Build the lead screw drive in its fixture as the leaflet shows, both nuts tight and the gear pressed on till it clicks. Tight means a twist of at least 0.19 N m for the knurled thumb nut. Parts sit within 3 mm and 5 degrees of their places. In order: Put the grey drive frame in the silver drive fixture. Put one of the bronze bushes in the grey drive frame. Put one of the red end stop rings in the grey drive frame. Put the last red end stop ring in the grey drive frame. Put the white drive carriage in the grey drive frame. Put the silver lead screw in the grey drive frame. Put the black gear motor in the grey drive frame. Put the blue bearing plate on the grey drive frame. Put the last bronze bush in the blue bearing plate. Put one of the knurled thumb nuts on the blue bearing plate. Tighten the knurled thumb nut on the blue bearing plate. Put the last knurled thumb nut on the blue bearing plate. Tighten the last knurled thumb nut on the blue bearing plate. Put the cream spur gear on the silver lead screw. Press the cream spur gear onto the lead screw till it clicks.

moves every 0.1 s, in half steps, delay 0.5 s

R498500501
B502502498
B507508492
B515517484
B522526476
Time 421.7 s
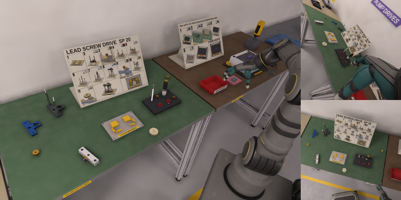C542 R604629435500600500413500549080t513490603i518589604m503589605e603572352

B529534469
B535540462
B541546456
B545549452
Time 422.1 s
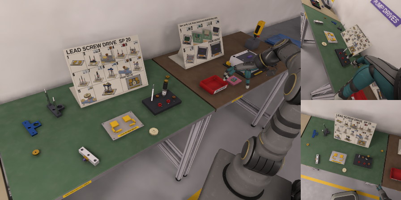C542 R603629434500600500414500551080t513490603i518589604m503589605e600572350

B547552450
B548553449
B548553450
B546550452
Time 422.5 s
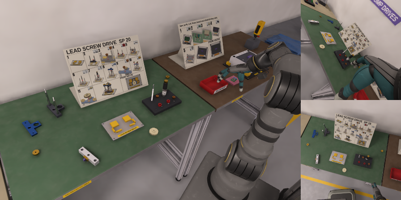C542 R593629428500600500420500559080t513490603i518589604m503589605e581572345

B542547455
B537542459
B532536465
B526529473
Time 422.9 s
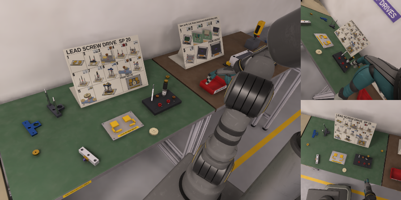C542 R577629422500600500429500570080t513490603i518589604m503589605e554572342

B518521481
B510512489
hold
hold
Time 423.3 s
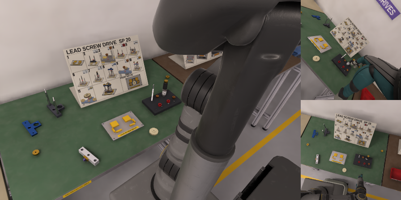C542 R565629418500600500438500578080t513490603i518589604m503589605e533572342

hold
hold
hold
R467500506
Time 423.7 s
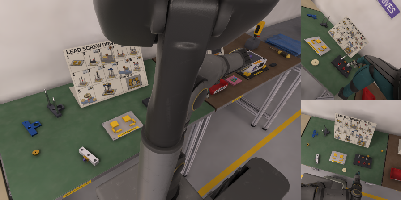C542 R560629418500600500441500580080t513490603i518589604m503589605e525572342

R430500512
R385502520500498500500
R358502524498496501500
R342504526
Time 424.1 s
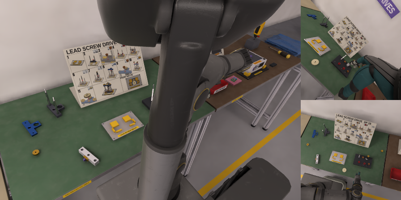C542 R561629418500600500441500580080t513490603i518589604m503589605e526572342

R335506527498494501500
R332508526
R332508526500494503500t500502501i500498501m500497500
R335508527500494503500t500508501i500492501m500492500
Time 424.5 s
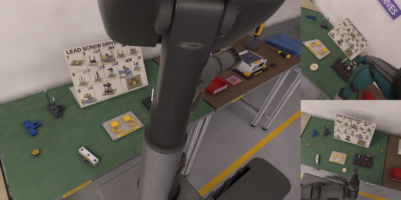C542 R547630420500600500440500580080t513490603i518589604m503589605e520572338

R335510527500494503500t500511501i500489501m500488500e490500503
R335512527500494503500t500513500i500488500m500488500
R333514528500494503500t500504500i500498500m500499500
R332514526500494503500t500508500i500496500m500497500
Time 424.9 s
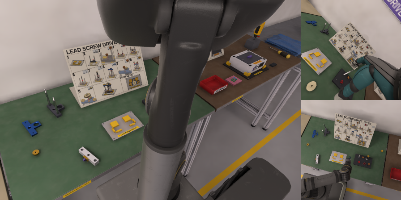C542 R520631424500600499438501578080t513490603i518589604m503589605e516573332

R333514528500494503500t500503500i500498500
R333516528500494503500t500504500i500496500m500495500
R333518528500494503500i500499500m500499500
R333518528501494504500t500513499i500493500m500496500
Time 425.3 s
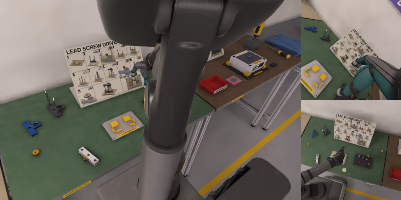C542 R494633428499600498435501576061t513503604i518576605m503577605e515573334

R332520529501494504500t500501500i500499500m500498500
R332524529501494504500t500506500i500496500m500496500
R333530531501494504500t500494500i500501500m500499500
R334538530500494503500i500501500
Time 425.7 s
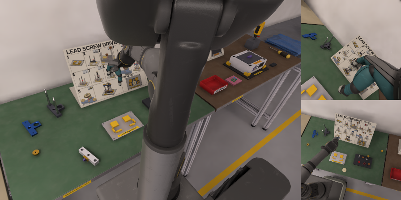C542 R467636432499600497433502574055t513507605i518574606m503574605e519572347

R339544529
R342552529501496502500
R348562527501496502500
R366574525
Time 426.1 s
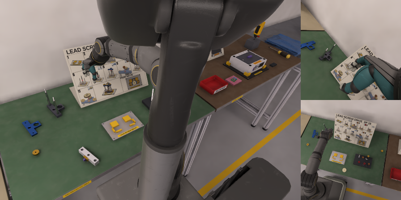C542 R440639436498600496430501572046t513512605i518570606m504571605e517578368

R391584520
R427580515503498500500
R459570510
R485546507
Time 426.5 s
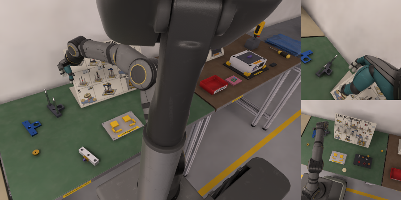C542 R414646440497600495428501570051t513507604i518571606m504571605e500592381

R497526505
hold
hold
hold
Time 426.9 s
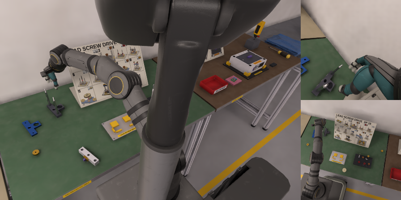C542 R400658443497600496427501569051t513507604i518571606m504571605e487606385

hold
hold
R503498500
R504498502
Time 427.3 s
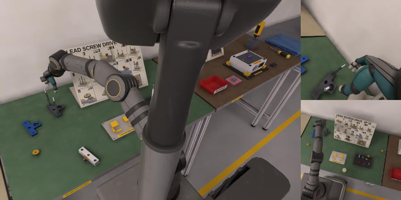C542 R399661443496600496427500568051t513507604i518571606m504571605e486608385

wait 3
R504524505
R505552506
R505576506
R504584505
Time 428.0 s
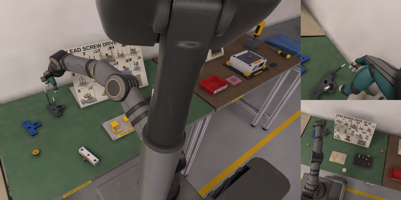C542 R399661443497600496427500569051t513507604i518571606m504571605e487608385

R502586503
R504590502
R503590500
R503588500
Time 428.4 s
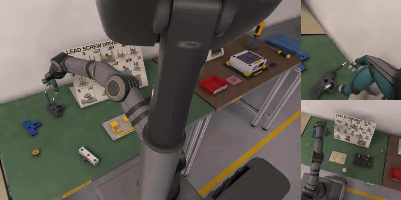C542 R400668444497600496427500569051t513507604i518571606m504571605e486609386

R502578499
R500562500t500504500i500498500m500497500
R500540500t500506500i500496500m500495500
R500522500500502500500t500508500i500493500m500493500
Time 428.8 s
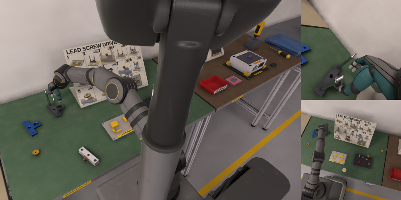C542 R400682444497600496427500569051t513507604i518571606m504571605e485614388

R501508502t500511500i500489500m500489500
R501504502t500503500i500498500m500499500
Rt501510499i500494499m500497499
Rt501517496i500490497m500494498
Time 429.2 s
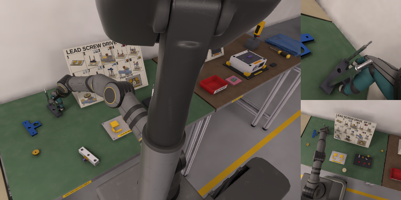C542 R400693444497600496427500568047t513510604i518570606m504569605e483619388

Rt502522494i500486497m500492498
hold
Rt502522494i499485497m500491498
hold
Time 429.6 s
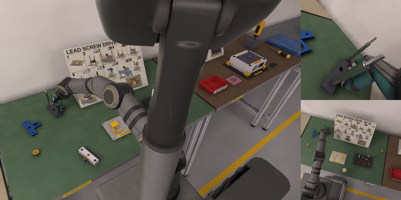C542 R400694444497600496428500569033t513518604i518563605m504563605e483620388

R502496499
R502490499t502521493i499486496
R503482500t502519494i500488497m500493498
R501476502t501518495
R501478502t501517495i500489497
Rm501494498
hold
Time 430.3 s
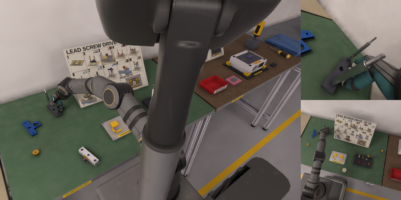C542 R400694444497600496428500569028t513520604i518561605m503561605e483620388

hold
Rt501519495i500488497
Rt501521494m500493499
R506496498498498501500
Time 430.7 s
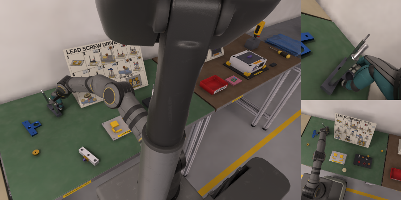C542 R400691444497600496428500569029t513519604i518560605m503561605e483618388

R529494479495486504500m500493498
R557492460491472505500t502520494i499488497e576450529
R579490442489462506500e604442537
R589488435488458507500t502519495i499489497
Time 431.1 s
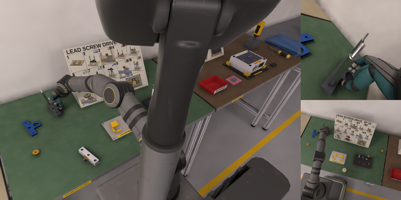C542 R400691444497600496428500569029t513519604i518560605m504561605e483618388

R589488432488456507500
R590488436488454507500
R589488442488454507500
R589488452488454507500
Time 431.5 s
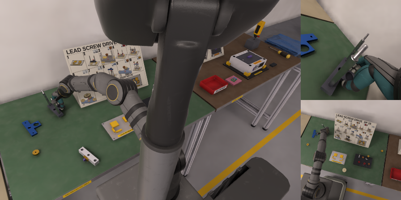C542 R405691441496600493422501563029t513519604i518560605m504561605e492612391

R588488460489454506500
R588490469492452503500
R586490480494450502500
R587492487496450501500
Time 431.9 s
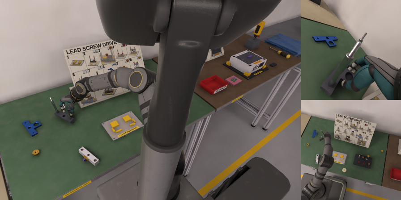C542 R419690430495599487410501543029t513519604i518560605m504561605e511608397

R587492497497450500500
R587494503497450500500
R587494507498448501500
R589496509498448501500
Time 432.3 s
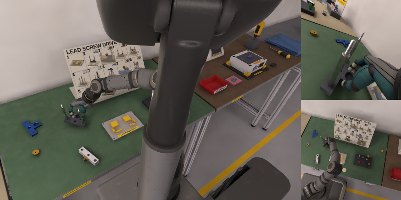C542 R433688424497598481402500519029t513519604i518560605m504561605e527612400

R587496510498450501500e534534501
R587496510499450498500e527528499
R587496510499450498500
R586496508499450498500
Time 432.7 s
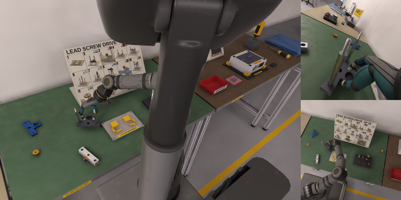C542 R447688423502598480400500491029t513519604i518560605m504561605e537618400

R582498509499456498500
R576500509499464498500
R567506508
R558508505
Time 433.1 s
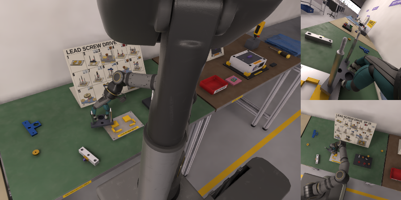C542 R461687424507598481407500464029t513519604i517560605m504561605e542623400

R539508504
hold
hold
Rt502520494i500488497m500494499
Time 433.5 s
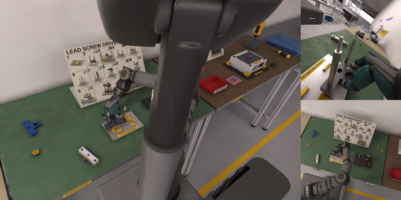C542 R474687426511598484417500444029t513519604i517560605m504561605e545624399

hold
hold
hold
hold
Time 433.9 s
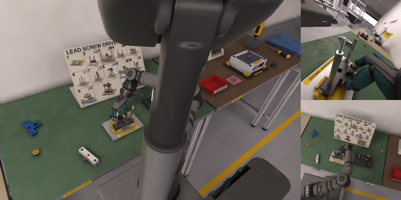C542 R480688426512598484419500441029t513519604i517560605m504561605e548624399

R499498498
hold
hold
hold
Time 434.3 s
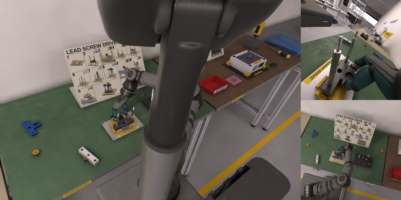C542 R480689426512598484419500441029t513519604i518560605m504561605e548624399

R500500497
R502502496
R503506498
R502510499501500502500
R502512499508500507500
R500514500513500510500t502515496i499491498m500495499
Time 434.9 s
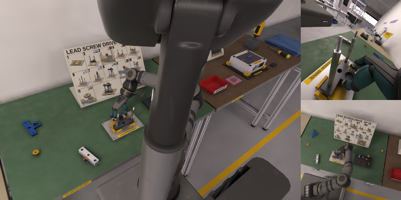C542 R480688426512598484419500441029t513519604i518560605m504561605e548624399

R499510498513500510500t501505499i500497499m500498499
Rt500499500i500501500m500501500
Ri500502500m500502500
Rt500499500i500503500m500503501
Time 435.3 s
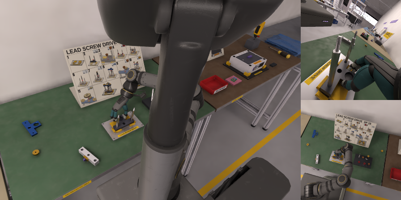C542 R481690426512598484419500441029t513519604i518560605m504561605e549625398

Rt500499500i500503500m500504501
Rt500494500i500506500m500508501
Rt500492500m499511501
Rt500491500i500504500m499512501
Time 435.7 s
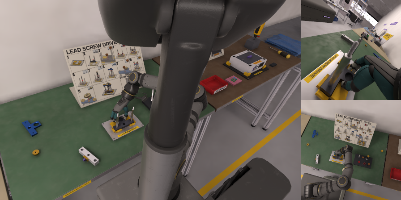C542 R480691426507599490419500441031t513517604i518561605m504560604e551624397

Rm499511501
Rm500509501
Rt500501500
Rt500503500m500506502
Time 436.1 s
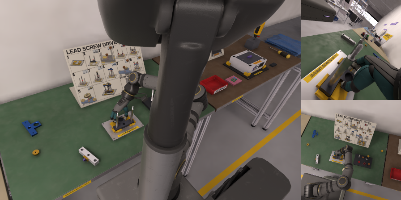C542 R480691426507599490419500441037t513514604i518566605m504563604e551624397

Ri500499500m500502501
R500504500t500508500i500495500m500498501
Rt500513499i500492500m500495501
Rt500499500i500502500m500497501
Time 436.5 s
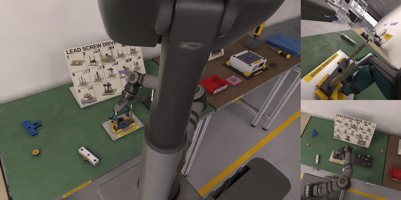C542 R480691426506599490419499441050t513507604i518568605m503571604e552624397

R500486503500502497500
R501456507500504497500t500493500i500505500m500497501e500486497
R511420520502512499500t500497500
R533394538503524500500m500499500
R564388554503540500500m500501499
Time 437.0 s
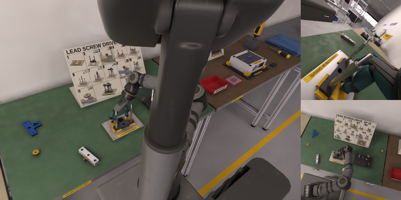C542 R480691426506599490419499441038t513516604i518563605m503570605e552624397

R590396571504554502500
R610412581504564502500t500506500i500495500m500495500
R623426586505570503500m500495500
R631440587506574501500i500495500m500495500e547478450
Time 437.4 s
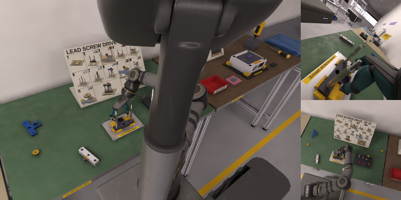C542 R481683428506599490417500444045t513510604i518568605m503568606e553620395

R635450589507578499500t500504500i500495500m500496500
R638460590507580499500t500499500i500499500m500500501
R639468591507578499500t500507499i500496499m500498499
R639476591507576499500t500501500i500499500m500498500
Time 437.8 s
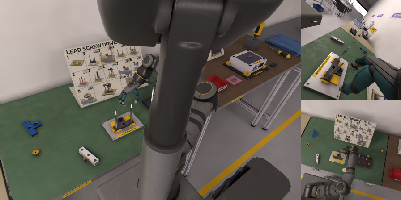C542 R495667439503600491404500471041t513512604i518566605m503566605e561613387

R640484593508570497500t500506499i500496499m500497499
R634494588506562495500t501514497i499490498m500494499
R623506581505552496500t500503500i500499500m500499500
R597520564505538496500t500496501i500504501m500502501
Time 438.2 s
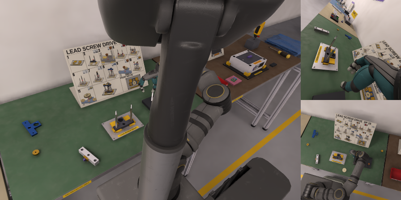C542 R516659453499600494401500513034t513516604i518561605m503562606e566610380

R565534543503526498500t499492502m500503501e501532520
R533534525
R513526510
hold
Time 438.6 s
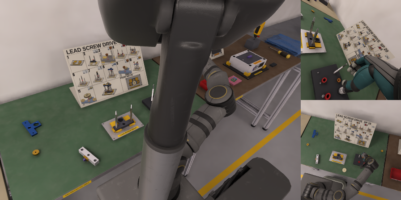C542 R539657468499600498413500549017t513526603i517554604m504558604e566611381

R498504501
hold
hold
hold
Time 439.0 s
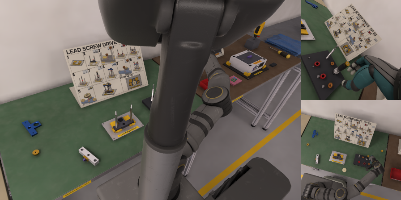C542 R549661475499600500421500561028t513519605i518560605m503560605e566616383

Rt500497500i500504501m500502500
Rt500488501i501513502m500509501
Rt500479500i502523500m501519501
Rt501478499i502523498m502524500
Rt500481498i501514498m502520499
Ri501507499
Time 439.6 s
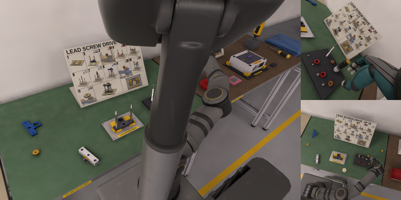C542 R550662475500600500421500562029t513519605i518560605m503560605e566616383

Ri500503499
hold
Rm500501500
hold
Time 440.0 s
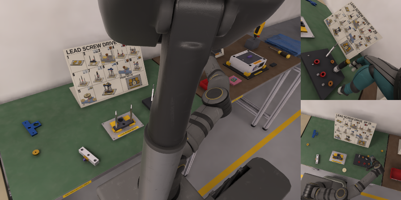C542 R550662475500600500421500562073t513498605i519585605m505582606e566616383

hold
hold
hold
hold
